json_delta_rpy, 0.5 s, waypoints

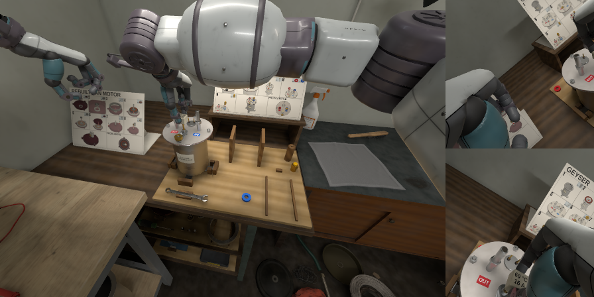R 697 247 301, 0 1 -100, 100 -9 0, 12, tips 22 36 153, 24 81 154, 9 56 79. L 630 510 372, 0 0 -100, -98 20 0, 11, tips 24 -36 134, 26 -80 136, 9 -54 93. Base. Head 11 40. Camera 228 16 575, 76 14 -64, 19 -98 0

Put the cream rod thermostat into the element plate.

{"right": {"position": {"x": -0.3, "y": -0.8, "z": -23.4}, "rotation": {"roll": -0.1, "pitch": 0.4, "yaw": 0.0}, "grip": 0.00, "thumb": {"thumb_x": 0.4, "thumb_y": 10.8, "thumb_z": -2.5}, "index": {"index_x": 1.3, "index_y": -10.3, "index_z": -2.6}, "middle": {"middle_x": 0.0, "middle_y": -0.8, "middle_z": 0.6}}, "left": {"position": {"x": -0.3, "y": 0.1, "z": 0.1}, "grip": 0.10, "thumb": {"thumb_x": -0.1, "thumb_y": 0.9, "thumb_z": -0.1}, "index": {"index_x": 0.5, "index_y": 0.2, "index_z": 0.0}, "middle": {"middle_x": 0.0, "middle_y": -0.5, "middle_z": -0.5}}}
